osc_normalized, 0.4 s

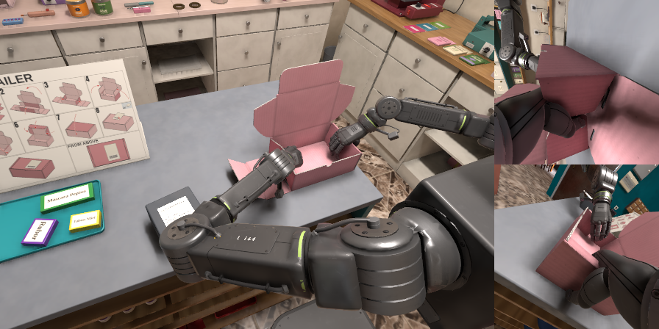R 480 -127 16, 3 5 -100, 8 100 5, 19, tips 12 24 104, 18 56 104, 4 57 104, -10 56 102, -24 57 92. L 504 77 24, 68 0 -74, 0 100 -1, 0, tips 13 -35 103, 18 -45 105, 3 -42 105, -10 -39 102, -23 -39 92. Base. Camera 3 441 685, 60 -28 -75, -37 -93 5

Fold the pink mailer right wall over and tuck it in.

[0.000, 0.000, 0.000, 0.000, 0.000, 0.000, 1.00, 0.014, 0.135, -0.056, -0.007, -0.072, -0.022, -0.001, -0.035, -0.008, 0.000, -0.016, -0.004, -0.001, -0.008, 0.000, -0.001, 0.002, 0.000, 0.000, 0.000, 0.000, 1.00, -0.002, 0.004, 0.007, 0.000, 0.000, 0.000, 0.000, 0.000, 0.000, 0.003, 0.006, 0.002, 0.009, 0.004, -0.003, 0.000, 0.000, 0.000]
